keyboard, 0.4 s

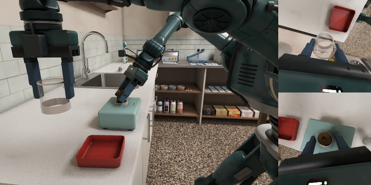R -70 202 625, -58 79 -19, -32 0 95, 56. L -178 104 353, 1 100 0, 100 -1 -8, 57. Camera 302, 0 29 96, 100 1 0

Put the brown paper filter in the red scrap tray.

R> x42 L> x10
